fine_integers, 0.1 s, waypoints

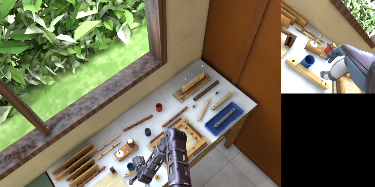R 308 -434 938, 7 -12 -99, 47 -87 14, 32, tips 12 17 104, 20 62 105, 6 61 105, -8 34 55, -18 32 50. Base. Camera 98 -23 2397, 14 -51 -85, -99 -10 -10
30802,-43438,93788,29185,7292,518,3218,1229,1677,10421,2022,6190,10501,554,6119,10527,-813,3357,5512,-1755,3231,5007,0,0,0

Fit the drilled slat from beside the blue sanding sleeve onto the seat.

30033,-43817,88030,29120,7399,488,3219,1211,1660,10421,2020,6195,10498,551,6125,10505,-815,3357,5516,-1815,3240,4943,8,26,1
